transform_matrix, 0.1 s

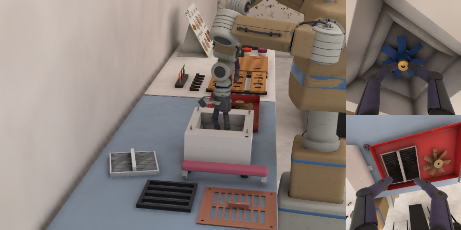R 359 -290 955, 0 0 -100, -17 -99 0, 48, tips 0 -33 146, 0 32 146. L 346 31 852, 0 0 -100, 62 -78 -1, 17, tips 0 17 145, 0 -17 146. Base. Camera 47 1787 1576, 25 -91 -35, -97 -26 0
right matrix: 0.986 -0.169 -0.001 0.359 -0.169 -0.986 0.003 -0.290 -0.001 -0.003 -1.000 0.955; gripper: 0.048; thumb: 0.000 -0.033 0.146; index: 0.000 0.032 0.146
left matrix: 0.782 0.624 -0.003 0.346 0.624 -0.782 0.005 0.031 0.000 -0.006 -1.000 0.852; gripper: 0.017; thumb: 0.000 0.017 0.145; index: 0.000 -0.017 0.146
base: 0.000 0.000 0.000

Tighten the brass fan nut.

right matrix: 0.986 -0.169 -0.001 0.359 -0.169 -0.986 0.003 -0.290 -0.002 -0.003 -1.000 0.955; gripper: 0.049; thumb: 0.000 -0.034 0.146; index: 0.000 0.033 0.146
left matrix: 0.923 0.384 -0.001 0.346 0.384 -0.923 -0.002 0.031 -0.002 0.002 -1.000 0.853; gripper: 0.001; thumb: 0.000 -0.017 0.123; index: 0.000 0.032 0.109
